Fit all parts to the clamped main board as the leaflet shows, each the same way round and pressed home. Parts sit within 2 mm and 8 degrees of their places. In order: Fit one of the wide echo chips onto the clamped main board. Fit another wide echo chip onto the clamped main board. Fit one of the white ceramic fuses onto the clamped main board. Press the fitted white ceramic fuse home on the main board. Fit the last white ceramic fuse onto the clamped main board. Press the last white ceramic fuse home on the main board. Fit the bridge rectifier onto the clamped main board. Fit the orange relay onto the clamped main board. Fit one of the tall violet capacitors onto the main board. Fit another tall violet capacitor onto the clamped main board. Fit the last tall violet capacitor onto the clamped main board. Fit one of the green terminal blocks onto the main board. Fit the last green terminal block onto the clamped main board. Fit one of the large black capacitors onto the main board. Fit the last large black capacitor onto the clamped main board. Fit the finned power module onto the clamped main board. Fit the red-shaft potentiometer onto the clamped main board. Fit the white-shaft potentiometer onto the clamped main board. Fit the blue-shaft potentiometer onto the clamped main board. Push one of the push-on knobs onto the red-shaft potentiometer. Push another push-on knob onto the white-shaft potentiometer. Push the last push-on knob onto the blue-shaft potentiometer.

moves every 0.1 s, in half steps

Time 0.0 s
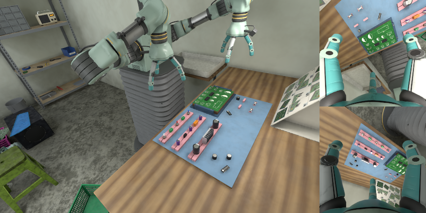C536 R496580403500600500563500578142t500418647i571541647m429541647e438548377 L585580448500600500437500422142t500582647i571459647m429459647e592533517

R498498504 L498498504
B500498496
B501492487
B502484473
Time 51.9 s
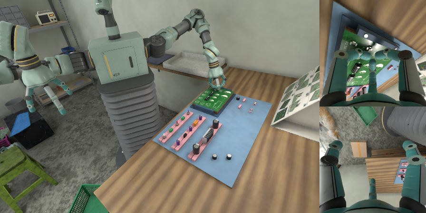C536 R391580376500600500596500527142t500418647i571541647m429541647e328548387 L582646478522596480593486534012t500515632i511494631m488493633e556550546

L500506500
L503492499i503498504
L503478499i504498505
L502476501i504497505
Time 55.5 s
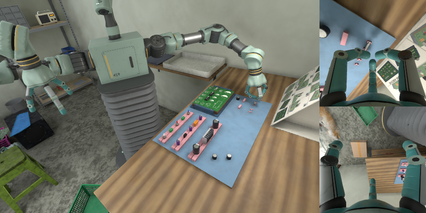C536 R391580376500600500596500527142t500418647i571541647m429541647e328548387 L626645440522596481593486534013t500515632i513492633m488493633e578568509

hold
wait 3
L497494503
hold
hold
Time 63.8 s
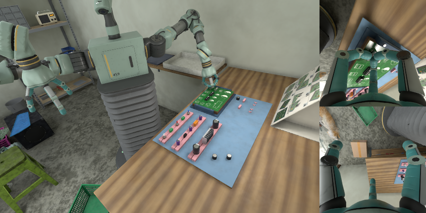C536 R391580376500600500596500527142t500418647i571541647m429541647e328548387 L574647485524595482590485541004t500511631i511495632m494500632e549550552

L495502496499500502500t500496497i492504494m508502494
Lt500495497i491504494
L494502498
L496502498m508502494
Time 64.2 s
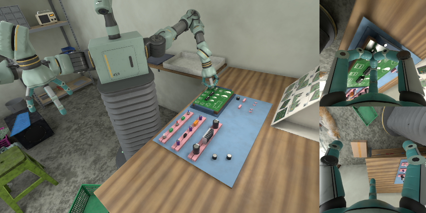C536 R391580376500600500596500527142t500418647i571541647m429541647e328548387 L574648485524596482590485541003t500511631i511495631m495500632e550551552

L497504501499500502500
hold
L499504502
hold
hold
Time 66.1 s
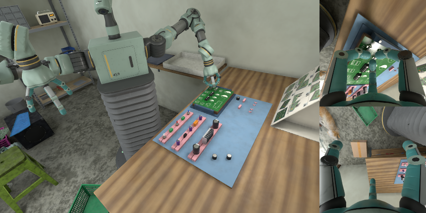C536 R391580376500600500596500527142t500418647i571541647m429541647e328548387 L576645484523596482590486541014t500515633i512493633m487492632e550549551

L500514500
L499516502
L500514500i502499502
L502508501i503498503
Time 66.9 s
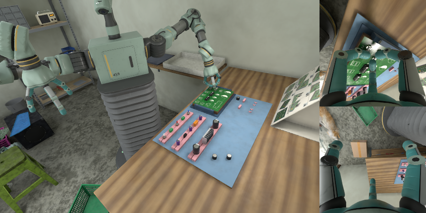C536 R392580376500600500596500527142t500418647i571541647m429541647e328548387 L576645483523596482590486541015t500515633i514492634m487492632e550549551

Li499500499
Li498501498
hold
hold
L499492502
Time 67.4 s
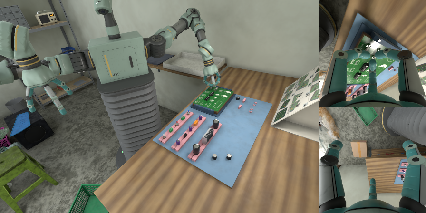C536 R391580376500600500596500527142t500418647i571541647m429541647e328548387 L576644483523596482590486541014t500515633i513492633m487492632e550548551

L499482502
L497466501
L497454501
L497450501
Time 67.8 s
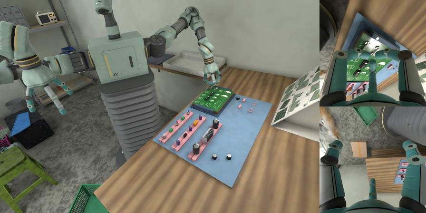C536 R391580376500600500596500527142t500418647i571541647m429541647e328548387 L576640483523596482590486541014t500515633i513492633m487492632e548546552

L499454502
L499464502
L499474502
hold
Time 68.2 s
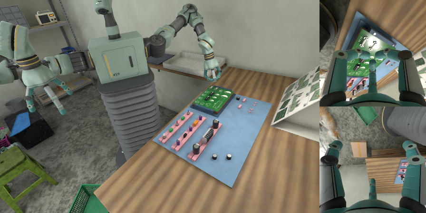C536 R391580376500600500596500527142t500418647i571541647m429541647e328548387 L576634483523596482590486541014t500515633i513492633m487492632e545542553

hold
hold
hold
B496498500
B486493500
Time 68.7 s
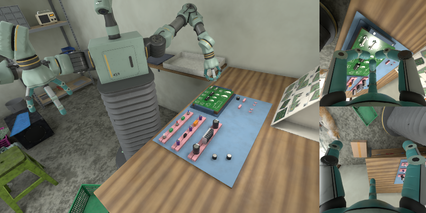C536 R391580376500600500596500527142t500418647i571541647m429541647e328548388 L576633484523596482590486541014t500515633i513492633m487492632e545542553

B476488500
B473486500
B480490500
hold
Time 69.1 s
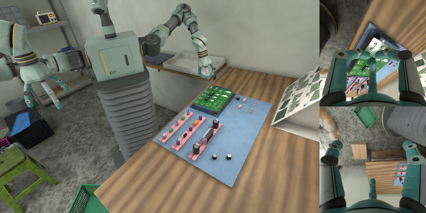C536 R382579386501600499596500527142t500418647i571541647m429541647e320548396 L567632493523595481590486541014t500515633i513492633m487492632e537541562

hold
hold
hold
hold
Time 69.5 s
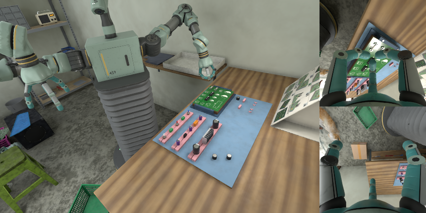C536 R385580383500600501596500528142t500418647i571541647m429541647e321548395 L569634491522596482590486541014t500515633i513492633m487492632e538542561

hold
hold
hold
hold
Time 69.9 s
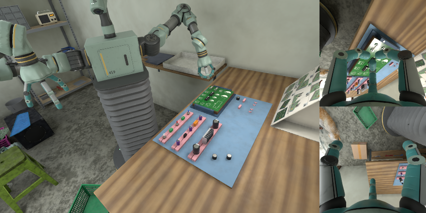C536 R383579385500600500596500527142t500418647i571541647m429541647e320548396 L568633492523596482590486541014t500515633i513492633m487492632e537542561

hold
hold
hold
L497496503
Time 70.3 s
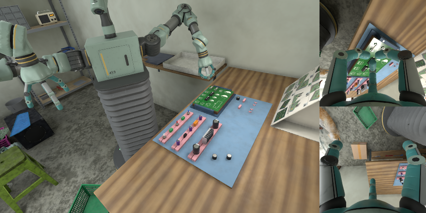C536 R384580384500600500596500527142t500418647i571541647m429541647e320548396 L568633492523596482590486541014t500515633i513492633m487492632e537542561

Lt500502502i502499502m498499502
Lt500516511i514492511m486492511
Lt500538516i536480517m465480517
Lt500554511i546474512m455474512
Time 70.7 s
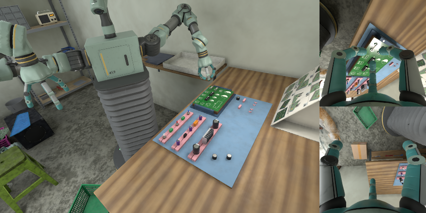C536 R384580384500600500596500527142t500418647i571541647m429541647e320548396 L568633492523596482590486541049t500533645i528484645m472484644e537542561

L499498502t500548502i540477503m460477503
Lt500529497i526485497m473485497
Lt500512497
Li506497498
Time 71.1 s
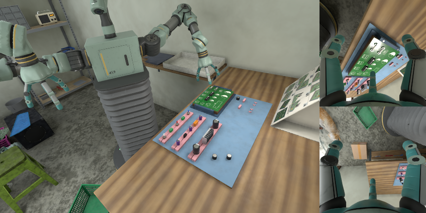C536 R384580384500600500596500527142t500418647i571541647m429541647e320548396 L568633492523596482590486541142t500581647i569460648m431460647e537542561

hold
L497498497500502500500t500488500i494504499m507504499
L491496490500504500500t500485500i490506500m510506500
L483496472502510501500i490505500m509505500
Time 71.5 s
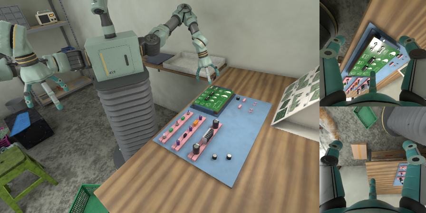C536 R384580384500600500596500527142t500418647i571541647m429541647e320548396 L568633491523596482591486540130t500571647i564463647m436463647e538542561

L473496450503516503500t500494500i490505500m510505500
L460496423505524504500t500496500i490505500m510505500
L448496399506532507500t500496500i491506500m509505500
L438496382506536507500t500495500i491506500m509506500
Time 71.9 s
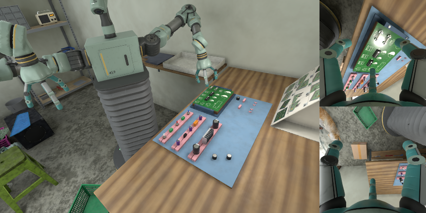C536 R384580384500600500596500527142t500418647i571541647m429541647e320548396 L562633480518597482595487529107t500563647i552470647m448470647e546543553

L432498371508540507500t500493500i490506500m509506500
L428498365508542507500t500492500i490505500m510506500
L427498362509544506500t500492500i490505500m510505500
L427498362509544506500t500492500i490506500m510506500
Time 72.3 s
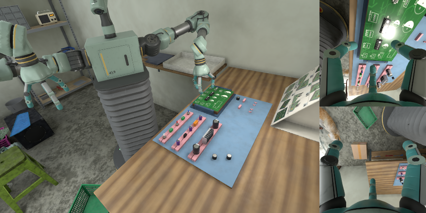C536 R384580384500600500596500527142t500418647i571541647m429541647e320548396 L551633458510598483599490505083t500554647i541476647m459476647e563554533

L427498362509542506500t500492500i490506500m511506500
L427498362509542504500t500491500i489506500m511506500
L426496364509542504500t500488500i489506500m511506500e524630303
L424496363510542502500t500488500i489507500m511507500e506604299
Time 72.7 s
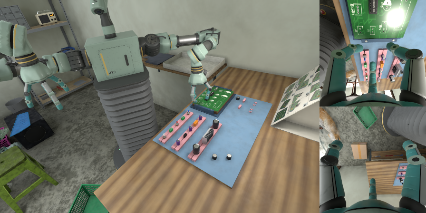C536 R384580384500600500596500527142t500418647i571541647m429541647e320548396 L539633436504599487598493481056t500543647i528484647m472484647e573575504

L424496363512542503500t500488500i493504500m507504500
L425496361511544500500t500487500i495503500m506503500
L427496362511544500500t500487500i496502500
L427496367509542499500t500498499i494503498m506503498
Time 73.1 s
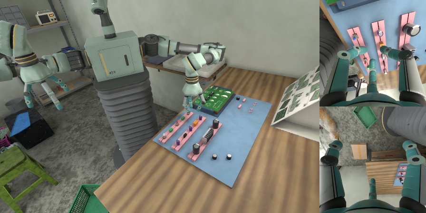C536 R384580384500600500596500527142t500418647i571541647m429541647e320548396 L527633413500600493590497457033t500526647i520488647m480488647e569585472

L432498375509540499500t500496498i490506496m509506496
L438504386509536499500t500497500i500500499m500501500
L448510401507530499500i503498501m497499501
L460522428505522498500
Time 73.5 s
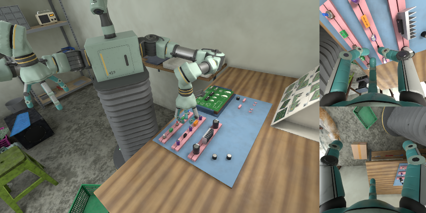C536 R384580384500600500596500527142t500418647i571541647m429541647e320548396 L517634393500600499579500439024t500522646i516490645m483491646e560585449

L478534459i502499501
L491538485
L499532497
L499520502
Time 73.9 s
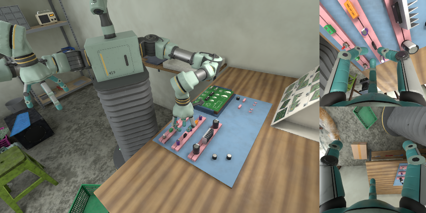C536 R383580384500600500596500527142t500418647i571541647m429541647e320548396 L514639388500600500576500435027t500522647i518489646m482490646e556588444

R501498503 L499510502
L499504502
hold
hold
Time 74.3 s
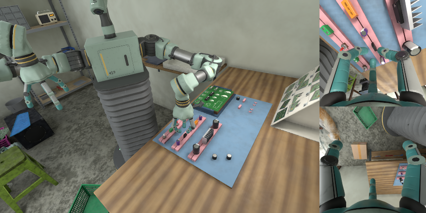C536 R384580384500600500596500527142t500418647i571541647m429541647e320548396 L514641388500600500576500435027t500522647i518489646m482490646e556589444

L501498503
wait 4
L502506501
L504516502499502502500
L504530502
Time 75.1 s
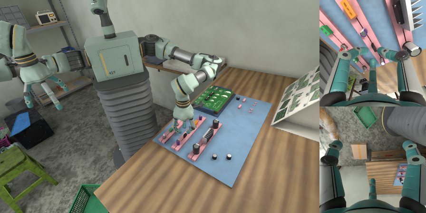C536 R384580384500600500596500527142t500418647i571541647m429541647e320548396 L514642388500600500576500434027t500522647i518489646m482490646e556590444

L504538502
L502536501500500500500
L501528503
L499514502
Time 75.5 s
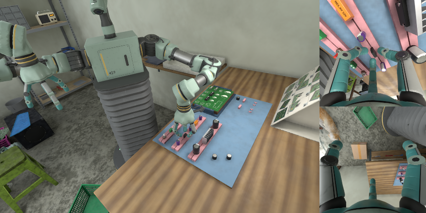C536 R384580384500600500596500527142t500418647i571541647m429541647e320548396 L515648387500600500575500434027t500522647i518489646m482490646e556593445

hold
L499500502
hold
hold
Lt500495500i496502500m504502500
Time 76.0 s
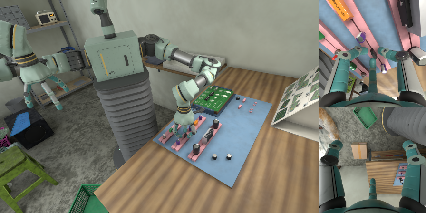C536 R384580384500600500596500527142t500418647i571541647m429541647e320548396 L515649388500600500575500434027t500521647i518489646m482490646e556594445

hold
Lt500495500i496502500m504502500
Lt500495500i496502500m504502500
Lt500495500i496502500m504502500
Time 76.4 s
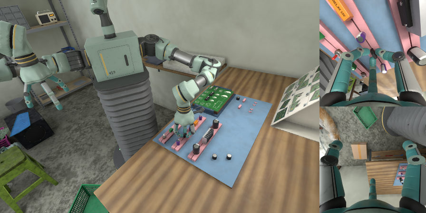C536 R384580384500600500596500527142t500418647i571541647m429541647e320548396 L515649388500600500575500434015t500514647i513492647m486492647e556594445

Lt500495500i496503500m504502500
Lt500499500i496503500m504503500
Lt500494497i494504496m506504496
Lt500484491i482511488m518511488
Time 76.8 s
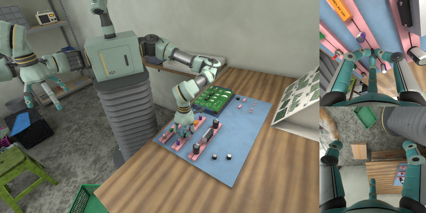C536 R384580384500600500596500527142t500418647i571541647m429541647e320548396 L515649388500600500575500434007t500513647i509494646m491494646e556594445

Lt500475484i474516478m526516478
L499492502t500474483i477516480m524517479
L499482502t500474483i478517481
L504462506i476517479m522517481
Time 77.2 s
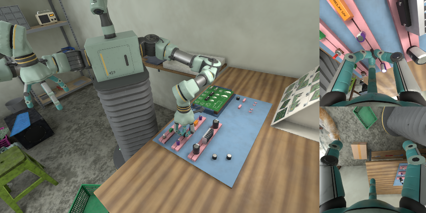C536 R384580384500600500596500527142t500418647i571541647m429541647e320548396 L514648387500600500575500434002t500511646i505494644m494494644e556593445

L509440515
L526428537m521518481
L551428566t500475484m525517478
L574442595
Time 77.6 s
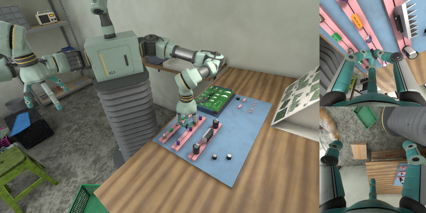C536 R383580384500600500596500527142t500418647i571541647m429541647e320548396 L520637394500600500575500434002t500511646i505494644m494494644e560587449

L589462614
L596480624500500500500
L599490627
L599496627
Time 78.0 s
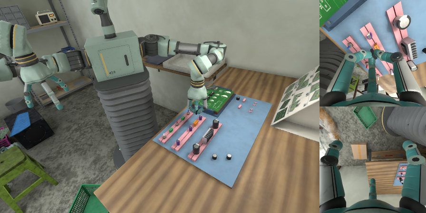C536 R384580384500600500596500527142t500418647i571541647m429541647e320548396 L535634413500600499575500434002t500511646i505494644m494494644e570582471

L599496627501500498500
L598498626
L598498626
L598498626
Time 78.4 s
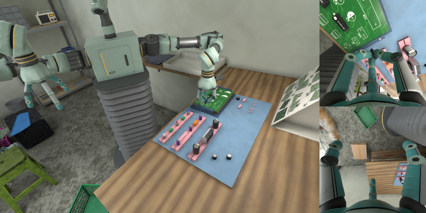C536 R384580384500600500596500527142t500418647i571541647m429541647e320548396 L552634434500600499575499434002t500511646i505494644m494494644e573575498

L599496627
L599496627
L597496628
L594498625499500497500
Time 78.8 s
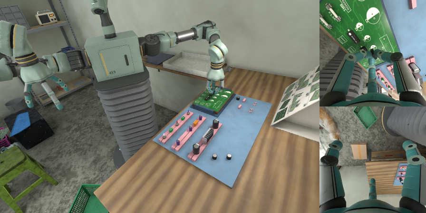C536 R384580384500600500596500527142t500418647i571541647m429541647e320548396 L568634454500600499575499434002t500511646i505494644m494494644e569564522

L590500619
L584504608
L572508594e468474558
L553520571
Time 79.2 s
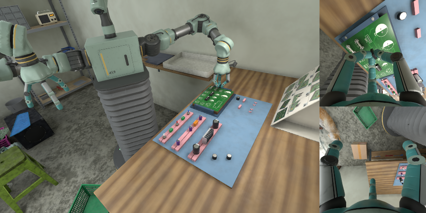C536 R384580384500600500596500527142t500418647i571541647m429541647e320548396 L582635471501600499575498434002t500511646i505494644m494494644e562556536

L530534543
L513538521
L504532506
L499520502
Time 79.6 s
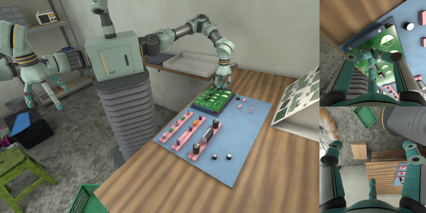C536 R384580384500600500596500527142t500418647i571541647m429541647e320548396 L585641475501600499575498434002t500511646i505494644m494494644e561556538

L497510501
hold
hold
L497498501
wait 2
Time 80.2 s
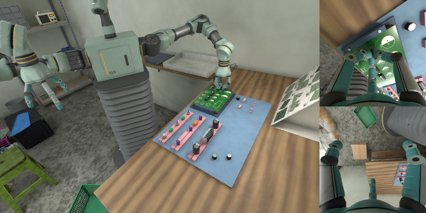C536 R384580384500600500596500527142t500418647i571541647m429541647e320548396 L585643475501600499575498434002t500511646i505494644m494494644e562557537

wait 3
L497500501498502499500
L496502500
L496504500
L496504500
